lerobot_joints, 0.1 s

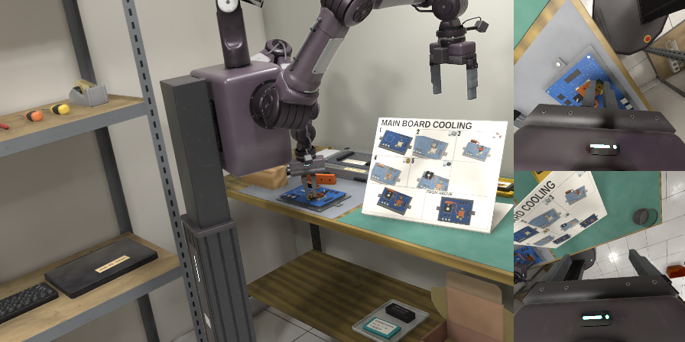R joints -19 146 24 91 -81 52 117, 471 -349 390, 0 0 -100, 0 -100 0, 110. L joints 103 29 -127 134 -60 -12 -110, 279 120 43, 0 1 -100, -88 47 0, 13. Torso joints 724. Base. Camera -500 -1446 717, 34 89 -31, 90 -40 -15
{"right_j1.pos": -18.6, "right_j2.pos": 146.2, "right_j3.pos": 24.0, "right_j4.pos": 91.1, "right_j5.pos": -81.4, "right_j6.pos": 51.8, "right_j7.pos": 117.3, "right_grip.pos": 100, "left_j1.pos": 103.3, "left_j2.pos": 29.4, "left_j3.pos": -127.4, "left_j4.pos": 134.3, "left_j5.pos": -59.6, "left_j6.pos": -12.1, "left_j7.pos": -110.3, "left_grip.pos": 12, "t1.pos": 724.1, "forward.pos": 0.0, "left.pos": 0.0, "turn_left.pos": 0.0}

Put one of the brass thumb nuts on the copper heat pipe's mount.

{"right_j1.pos": -18.7, "right_j2.pos": 146.1, "right_j3.pos": 24.0, "right_j4.pos": 91.0, "right_j5.pos": -81.4, "right_j6.pos": 51.8, "right_j7.pos": 117.2, "right_grip.pos": 100, "left_j1.pos": 103.6, "left_j2.pos": 28.8, "left_j3.pos": -127.8, "left_j4.pos": 134.1, "left_j5.pos": -59.0, "left_j6.pos": -11.9, "left_j7.pos": -138.2, "left_grip.pos": 26, "t1.pos": 724.0, "forward.pos": 0.0, "left.pos": 0.0, "turn_left.pos": 0.0}
